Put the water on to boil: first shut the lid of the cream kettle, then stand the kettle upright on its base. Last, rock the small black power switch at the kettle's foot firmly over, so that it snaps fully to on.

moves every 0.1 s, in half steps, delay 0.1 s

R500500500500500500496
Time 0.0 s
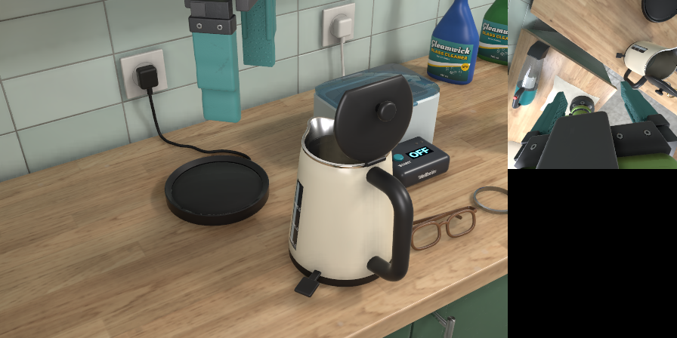C535 R494558361500600500528500596094e552525316

R508506507501504503500
R524514518503512503490
R543522530504522506500
R557530539506530508494
R565536546508534509500
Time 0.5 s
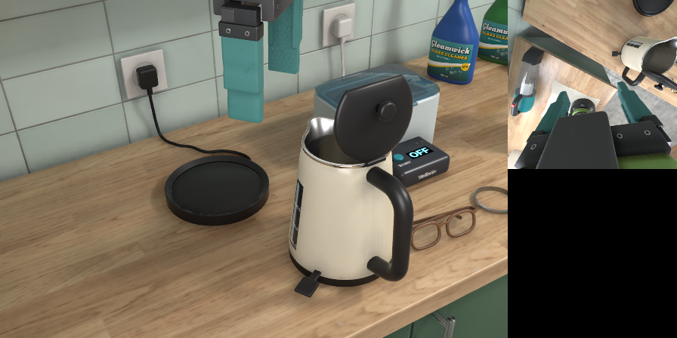C535 R500562366497600503539499592079e556525314

R566538548510534509493
R568538549509534511500
R568536549507536511493
R568536549508536509500
R568538549510534509494
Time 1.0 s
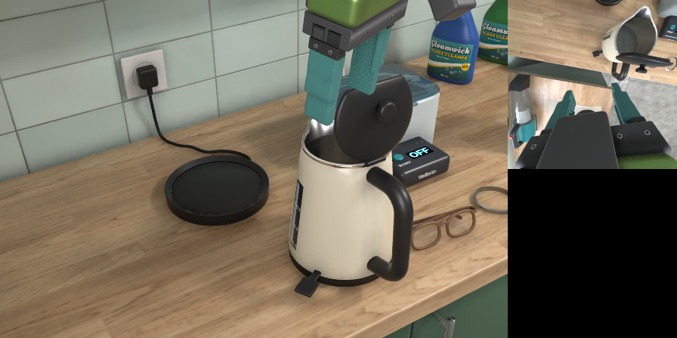C535 R519572379489599512567498574064e566524307

R568538551510534509500
R565538552508534509500
R546534559506528508500
R516530568504520506500
R491524567504510501500
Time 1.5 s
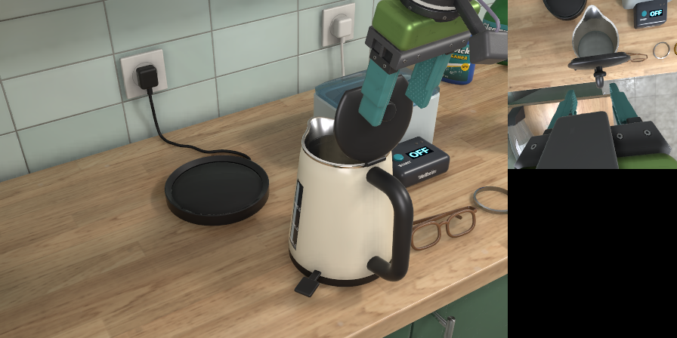C535 R534582394486596522586500551058e568524306

R477518558502504501497
R473514550502500501497
R476512543
R483510528
R493508508
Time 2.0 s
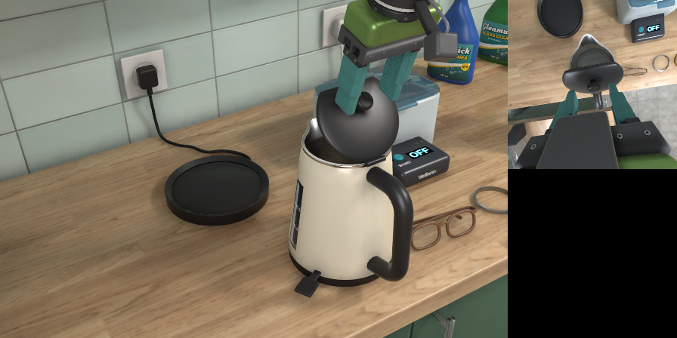C535 R528587408486596524587500549055e559525319

R508512482
R522522457500500500500
R533538441
R535556436
R530560446
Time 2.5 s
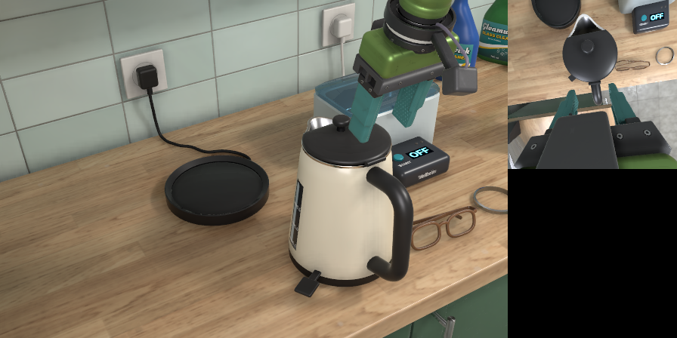C535 R533594399486596524587500549055e563524314

R520552464
R511534480
R504514493
hold
R500500500
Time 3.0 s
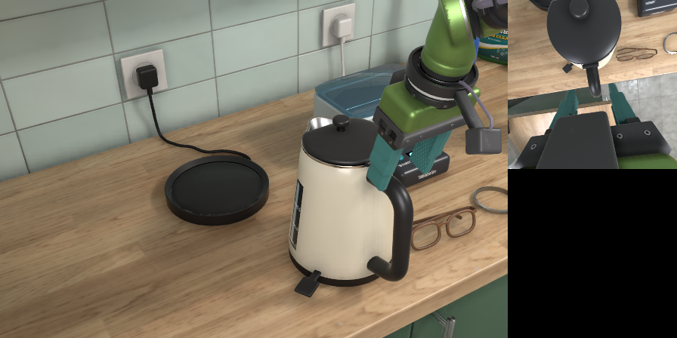C535 R537603392486596524587500549055e567524308

hold
R499514504
R498536514
R495558522
R492574525
R490576524
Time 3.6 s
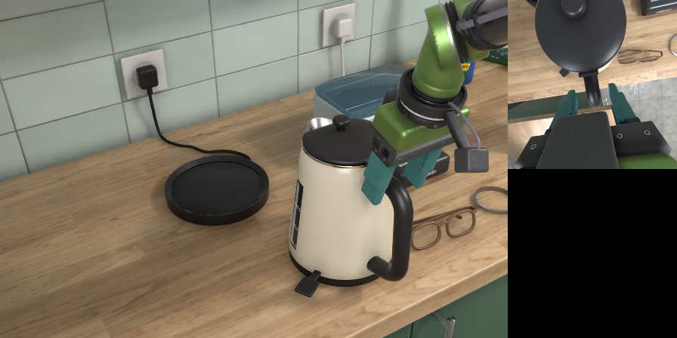C535 R536613396487596524587500549055e564524313

R491568522
R490552518
R494536513
R498520508
hold
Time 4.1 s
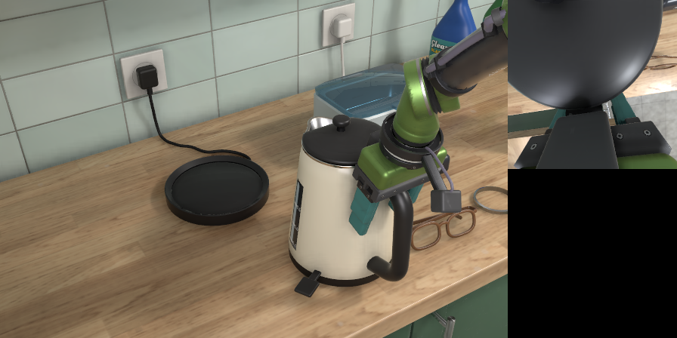C535 R534627400487596524587500549055e555527325

R498502499500500500460
R498500499500502500460
R498500499500502500460
hold
R499500502502500501460
